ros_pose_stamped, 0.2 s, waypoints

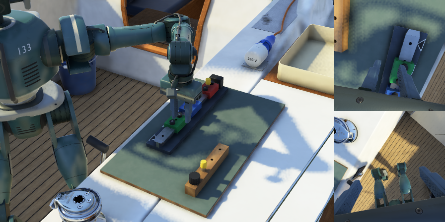R 449 -72 344, 0 0 -100, 0 -100 0, 110. L 350 459 107, 0 0 -100, -75 -67 0, 33. Base. Camera 1438 111 956, -78 22 -59, 29 96 -3
right_pose: {position: {x: 0.4487, y: -0.0722, z: 0.3438}, orientation: {x: -1.000, y: 0.000, z: 0.000, w: 0.000}}
right_gripper: {position: 0.1100}
left_pose: {position: {x: 0.3503, y: 0.4595, z: 0.1075}, orientation: {x: -0.912, y: 0.409, z: -0.002, w: 0.001}}
left_gripper: {position: 0.0327}
base: {forward: 0.0000, left: 0.0000, turn_left: 0.000}

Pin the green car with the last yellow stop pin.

right_pose: {position: {x: 0.4488, y: -0.0723, z: 0.3438}, orientation: {x: -1.000, y: 0.000, z: 0.000, w: 0.000}}
left_pose: {position: {x: 0.4007, y: 0.4609, z: 0.1078}, orientation: {x: -0.912, y: 0.409, z: -0.001, w: 0.002}}
left_gripper: {position: 0.0313}
